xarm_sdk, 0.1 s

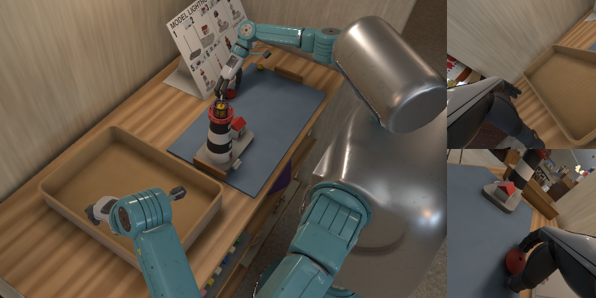R 605 -290 29, 0 0 -100, 18 98 0, 68, tips 15 5 124, 21 88 125, 4 88 125. L 443 422 247, 0 0 -100, -100 0 0, 96, tips 15 12 123, 21 -106 124, 4 -106 125. Base. Camera 85 647 975, 32 -56 -77, -84 -53 4
right.set_servo_cartesian([604.9, -290.4, 28.6, -179.9, 0.0, 169.9])
right.set_gripper_position(602)
right.move_thumb(14.9, 5.3, 124.4)
right.move_index(21.4, 88.5, 125.1)
right.move_middle(4.0, 88.2, 125.0)
left.set_servo_cartesian([443.1, 422.3, 246.7, 180.0, 0.0, -90.0])
left.set_gripper_position(850)
left.move_thumb(15.1, 12.0, 123.1)
left.move_index(21.2, -105.6, 124.2)
left.move_middle(4.1, -106.2, 125.3)
base.move(0.0, 0.0, 0.0)

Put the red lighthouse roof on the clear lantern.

right.set_servo_cartesian([605.0, -290.4, 23.0, -179.9, 0.1, 169.9])
right.set_gripper_position(608)
right.move_thumb(14.9, 4.8, 124.4)
right.move_index(21.4, 88.7, 125.1)
right.move_middle(4.0, 88.9, 125.0)
left.set_servo_cartesian([442.9, 422.2, 246.8, 180.0, 0.0, -90.0])
base.move(-0.1, -0.1, 0.0)
